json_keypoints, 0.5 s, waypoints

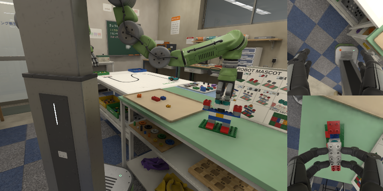R 101 -678 146, 0 -1 -100, 93 -36 0, 26, tips 18 -22 129, 18 20 129, -18 21 129, -18 -21 129. L 396 232 241, 0 0 -100, 0 -100 0, 126, tips 18 74 147, 18 -74 147, -18 -74 147, -18 74 147. Base. Camera -630 -495 369, 92 25 -30, 27 -96 1
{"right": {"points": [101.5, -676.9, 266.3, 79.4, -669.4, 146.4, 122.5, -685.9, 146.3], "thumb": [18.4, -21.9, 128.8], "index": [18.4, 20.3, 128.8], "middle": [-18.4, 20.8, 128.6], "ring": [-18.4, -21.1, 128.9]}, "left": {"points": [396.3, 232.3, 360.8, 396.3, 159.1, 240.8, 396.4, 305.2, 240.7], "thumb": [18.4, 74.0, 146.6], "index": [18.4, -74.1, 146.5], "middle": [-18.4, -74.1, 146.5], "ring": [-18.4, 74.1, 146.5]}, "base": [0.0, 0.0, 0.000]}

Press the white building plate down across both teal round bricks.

{"right": {"points": [101.5, -677.6, 267.9, 73.4, -667.3, 148.1, 128.3, -688.2, 147.8], "thumb": [18.4, -29.2, 129.6], "index": [18.4, 28.9, 129.5], "middle": [-18.4, 28.4, 129.3], "ring": [-18.4, -28.9, 129.5]}, "left": {"points": [396.9, 229.2, 361.6, 396.9, 156.2, 241.5, 397.0, 302.3, 241.7]}}
